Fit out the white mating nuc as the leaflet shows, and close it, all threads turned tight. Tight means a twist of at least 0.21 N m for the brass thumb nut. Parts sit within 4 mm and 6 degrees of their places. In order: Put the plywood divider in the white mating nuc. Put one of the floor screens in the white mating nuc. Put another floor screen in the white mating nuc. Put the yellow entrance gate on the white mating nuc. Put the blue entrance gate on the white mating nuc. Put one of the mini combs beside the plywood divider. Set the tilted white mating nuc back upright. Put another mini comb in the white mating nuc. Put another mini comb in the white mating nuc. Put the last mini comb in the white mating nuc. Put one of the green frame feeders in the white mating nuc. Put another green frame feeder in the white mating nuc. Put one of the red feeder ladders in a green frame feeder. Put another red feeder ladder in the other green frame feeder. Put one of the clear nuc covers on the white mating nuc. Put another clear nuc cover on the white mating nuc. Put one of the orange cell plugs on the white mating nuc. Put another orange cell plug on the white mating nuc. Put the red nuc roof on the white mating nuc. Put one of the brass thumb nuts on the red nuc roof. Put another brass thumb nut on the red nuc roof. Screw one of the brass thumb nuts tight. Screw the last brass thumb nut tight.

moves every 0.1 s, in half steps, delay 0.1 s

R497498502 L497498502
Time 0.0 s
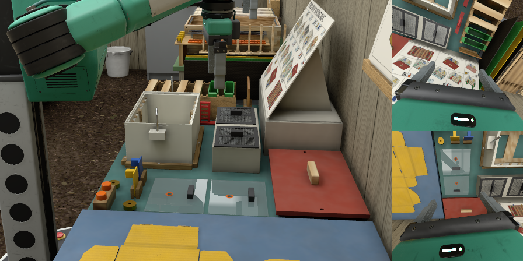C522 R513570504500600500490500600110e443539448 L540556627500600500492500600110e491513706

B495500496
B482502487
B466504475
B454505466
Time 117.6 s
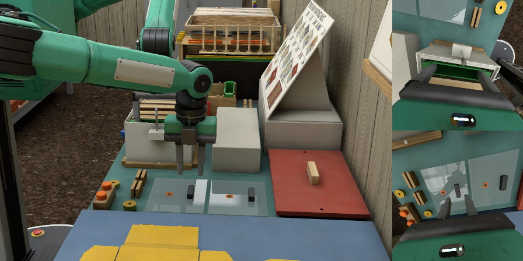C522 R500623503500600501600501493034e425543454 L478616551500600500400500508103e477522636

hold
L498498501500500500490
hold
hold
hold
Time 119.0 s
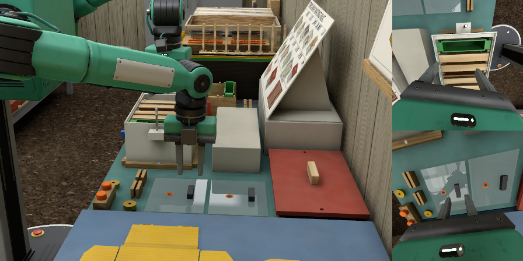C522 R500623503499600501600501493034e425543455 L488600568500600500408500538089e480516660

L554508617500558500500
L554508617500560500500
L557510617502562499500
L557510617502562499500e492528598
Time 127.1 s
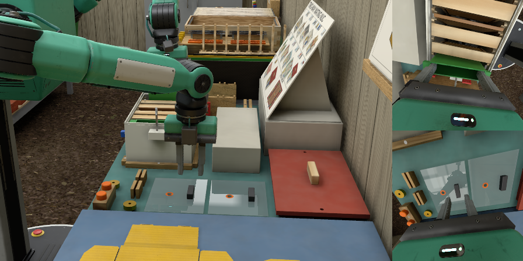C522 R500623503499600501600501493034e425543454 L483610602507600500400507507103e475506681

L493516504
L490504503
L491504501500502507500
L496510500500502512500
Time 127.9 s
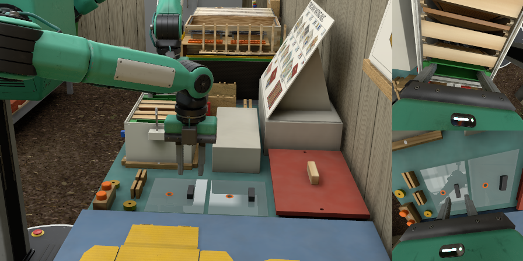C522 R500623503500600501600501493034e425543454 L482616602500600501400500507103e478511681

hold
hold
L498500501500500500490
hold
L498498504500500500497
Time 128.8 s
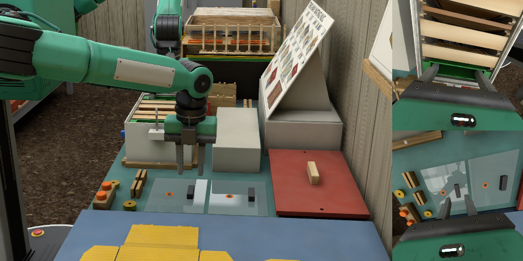C522 R500623503499600501600501493034e425543454 L482616602500600501400500507092e477511681

L498436504
L495412508e472460527
L485406530
L473416556499500498464
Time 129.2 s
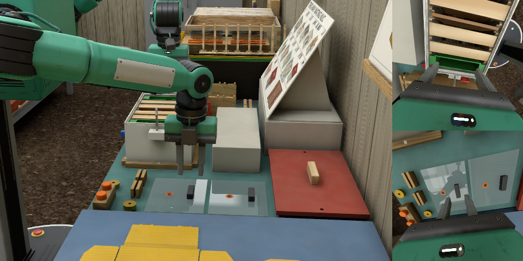C522 R500624503499600501600501493034e425543454 L482601603500600501400500507092e471503688

L464446583
L458480593e459490590
L463532578e482510563
L475572551e508528525
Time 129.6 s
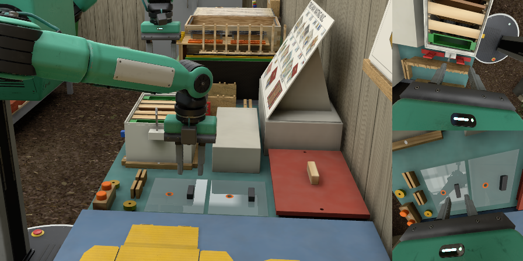C522 R500623503500600501600501493034e425543454 L474593620501600500400501507056e463501705

L488590523e527538495
L497582507e533536485
L497556502e526526484
L497528502e514514489
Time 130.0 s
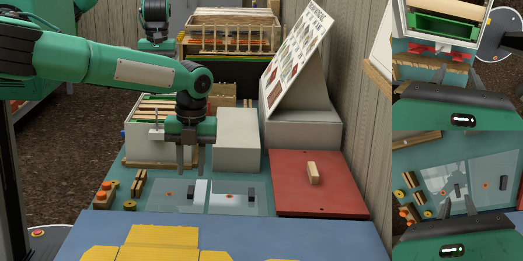C522 R500624503499600501600501493034e425543454 L472610624500600500400500507056e469507703

L497510502e507506496
Le503504498
hold
hold
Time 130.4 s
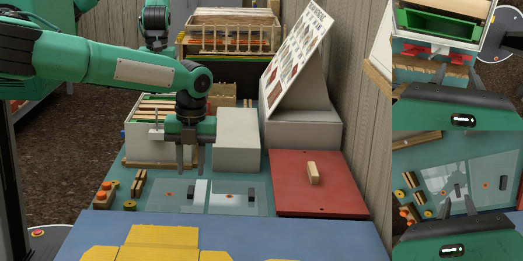C522 R500623503499600501600501493034e425543454 L472613624501600500400501507056e469508703

hold
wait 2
L499514503498502501500
L500530504
L500546504
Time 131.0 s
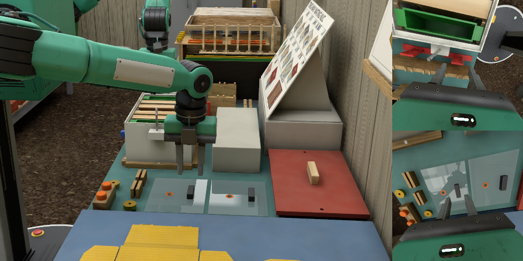C522 R500623503500600501600501493034e425543454 L472616624500600500400500508056e471510703

L499554503e526542489
L497544502e524546497
L497526502e516536507
L498510501e508522505
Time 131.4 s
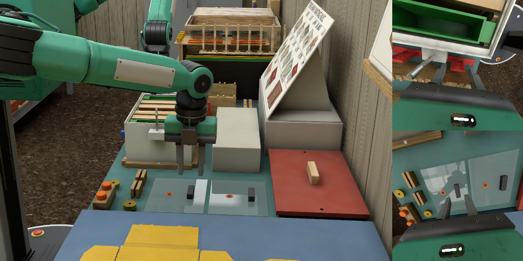C522 R500623503499600501600501493034e425543454 L472625624500600500400500508056e475518702

hold
hold
L499498503500500500474
hold
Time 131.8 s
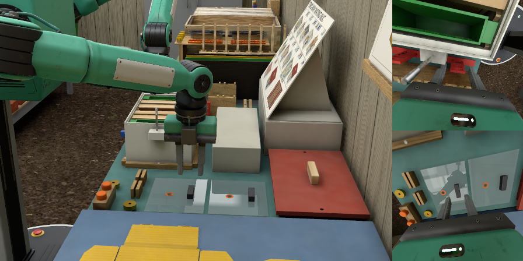C522 R500623503500600501600501493034e425543454 L472625624500600500400500508048e475519702

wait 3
L498498501500500500494
hold
hold
L498480501
L498458501
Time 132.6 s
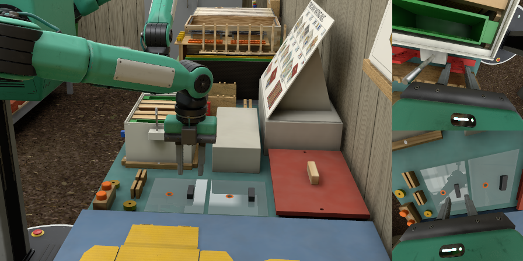C522 R500623503499600501600501493034e425543454 L472625624500600500400500508035e475518703

L499424503
L498396504
L497378502e455444530
L498374501e453444526
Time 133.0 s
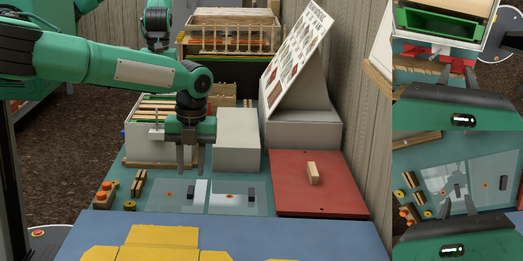C522 R500623503499600501600501493034e425543454 L472607624500600500400500508035e467509709

L500372500e455452525
L500380496e463460516
L502412464e489466474
L505452427e517474429
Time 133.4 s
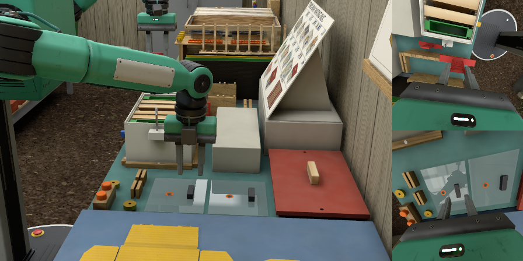C522 R500623503499600501600501493034e425543454 L473582623500600499400500508035e459499710

L508494394e539486395
L510518382e546496379
L508528378e543506374
L506528379e536514375
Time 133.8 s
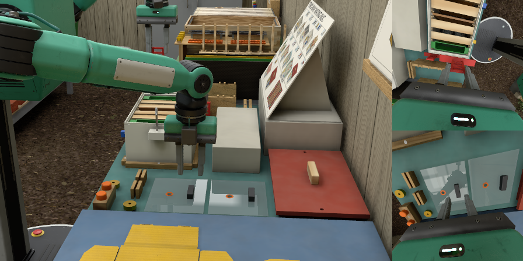C522 R500624503499600501600501493034e425543454 L475581601499600501400499508035e468497686

L506528379e530520376
L508528378e523526376
L510528377
L509530380
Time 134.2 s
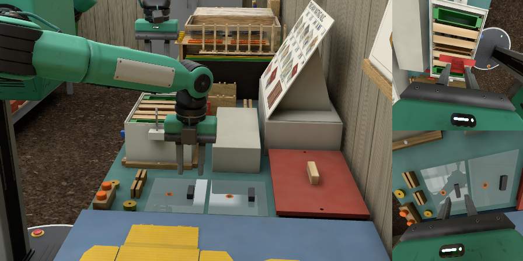C522 R500624503500600501600501493034e425543454 L476587575499600500400499508035e472502660

L508530390
L507530407
L504526441
L502522476
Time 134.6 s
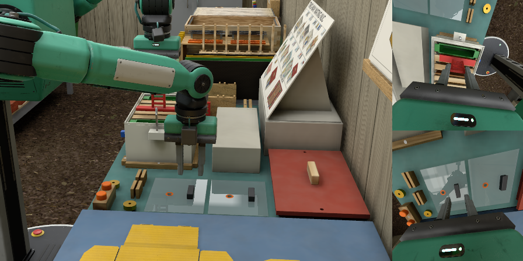C522 R500624503500600501600501493034e425543454 L478593553499600500400499508035e473510641

hold
hold
L499500503
hold
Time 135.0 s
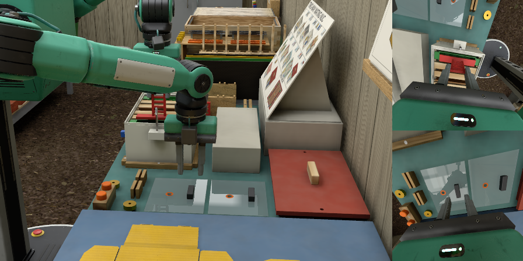C522 R500623503500600501600501493034e425543454 L478595551500600500400500508035e473511640

hold
hold
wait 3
L498500501
L497506502
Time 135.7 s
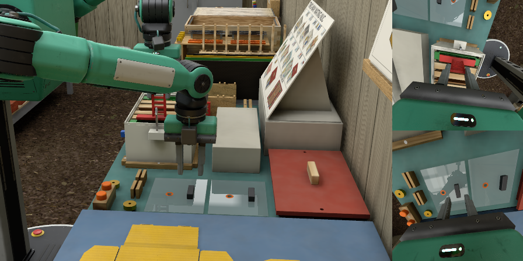C522 R500623503499600501600501493034e425543454 L478596551500600500400500508035e474511640

L497516502
L498528504e503510489
L499546503
L498562501
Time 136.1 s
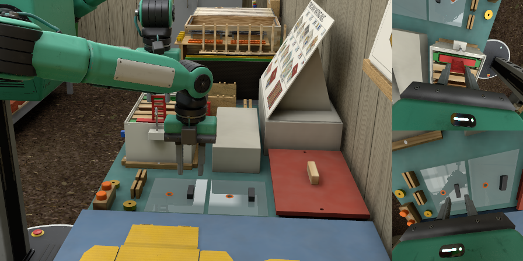C522 R500623503499600501600501493034e425543454 L478600551500600500400500508035e474513638

L498570501
L498562501
L498542504
L498522504
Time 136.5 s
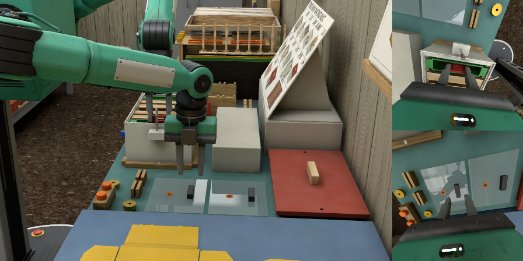C522 R500624503499600501600501493034e425543454 L478614551499600500400499508035e476519636

hold
L498500501
hold
hold
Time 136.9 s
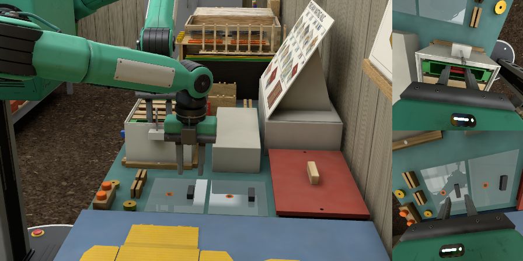C522 R500623503500600501600501493034e425543454 L478616551500600500400500508035e476520635

L497498502500500500511
hold
hold
hold
L499494503
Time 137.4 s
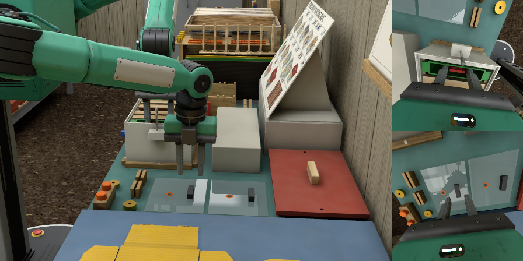C522 R500623503499600501600501493034e425543454 L478616551500600500400500508046e476520635

L499480503
L499460503
L500426507
L504406519
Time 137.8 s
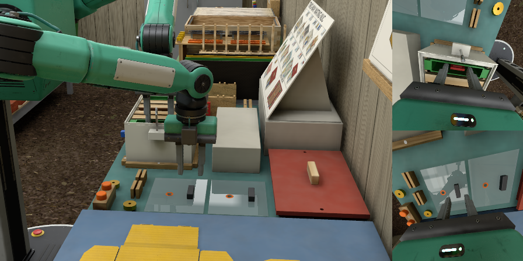C522 R500624503499600501600501493034e425543454 L478611551500600500400500508046e475516638

L521434558e500462561
L538478597500500500509
L548504618
L549510620
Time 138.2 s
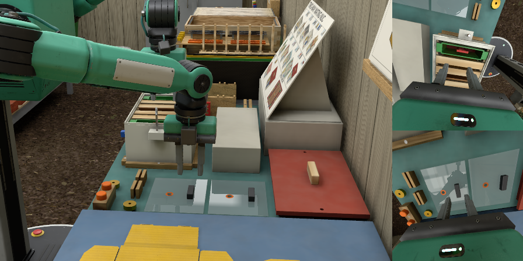C522 R500623503500600501600501493034e425543455 L484600565500600500400500508055e477510655

L548512618
L546510617e504504598
L547510619e498504597
L547510619e493508596
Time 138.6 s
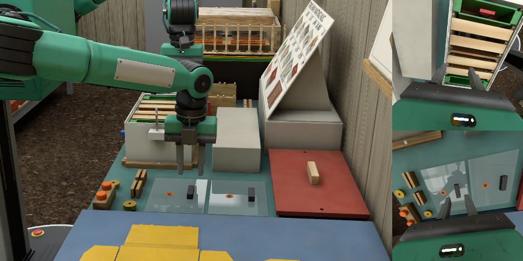C522 R500623503499600501600501493034e425543454 L495602590500600499400500508055e478510677

L547512619
L546514615
L539526598502500499500
L528538574
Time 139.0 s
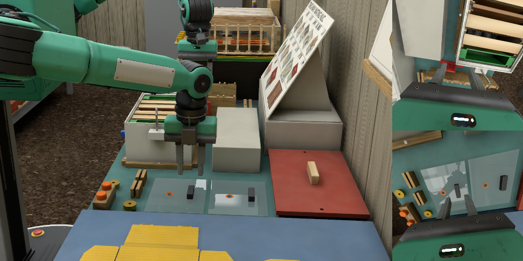C522 R500623503500600501600501493034e425543454 L505606614500600499400500508055e475514697

L515536540
L504526514
hold
L498502501
